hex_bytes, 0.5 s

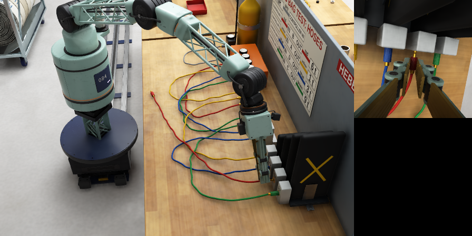R 256 1038 892, 16 91 -39, 7 -40 -91, 13. Base. Camera 1895, -3 65 76, 100 4 0

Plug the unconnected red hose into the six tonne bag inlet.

8F67FC8267F68047FAFF67FF7FF7FD
